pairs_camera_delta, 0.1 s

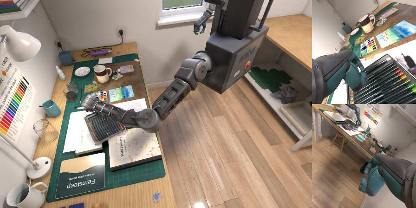R 353 -575 1416, 5 67 74, -93 30 -21, 6, tips 18 32 106, 18 62 108, 6 43 74, -10 40 66. L -381 57 1127, 4 68 73, 51 62 -60, 0, tips 18 -37 106, 19 -54 108, 6 -45 64, -10 -42 56. Base. Camera 1678, -5 -67 -75

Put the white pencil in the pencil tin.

R: position x=+0 y=+0 z=+0 grip=+1 thumb thumb_x=+0 thumb_y=+0 thumb_z=+0 index index_x=+0 index_y=+0 index_z=+0 middle middle_x=+0 middle_y=+0 middle_z=-1 ring ring_x=+0 ring_y=+0 ring_z=+0 | L: position x=+0 y=+3 z=+4 thumb thumb_x=+1 thumb_y=-5 thumb_z=-2 index index_x=+1 index_y=+6 index_z=-3 middle middle_x=+0 middle_y=+0 middle_z=+0 ring ring_x=+0 ring_y=+0 ring_z=+1 | base forward=+0 left=+0 turn_left=+0.0
